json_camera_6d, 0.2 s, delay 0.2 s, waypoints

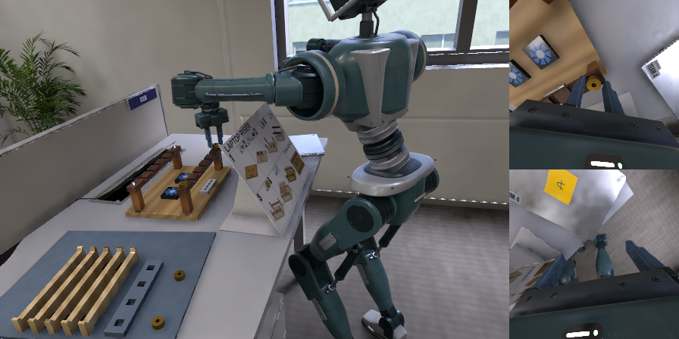R 247 -262 1421, 9 90 43, 76 -34 55, 110. L -145 -99 1345, 9 90 43, 84 -30 45, 32. Base. Camera 605, -9 -90 -43
{"right": {"position": [0.247, -0.262, 1.421], "rotation": [-0.642, -0.279, 0.714, 0.762, -0.338, 0.553], "gripper": 0.110}, "left": {"position": [-0.145, -0.099, 1.345], "rotation": [-0.536, -0.326, 0.779, 0.840, -0.300, 0.452], "gripper": 0.032}, "base": [0.000, 0.000, 0.000]}

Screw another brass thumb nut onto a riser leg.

{"right": {"position": [0.247, -0.262, 1.421], "rotation": [-0.642, -0.278, 0.714, 0.762, -0.338, 0.553], "gripper": 0.110}, "left": {"position": [-0.145, -0.098, 1.344], "rotation": [-0.995, 0.062, 0.074, 0.040, -0.438, 0.898], "gripper": 0.032}, "base": [0.000, 0.000, 0.000]}
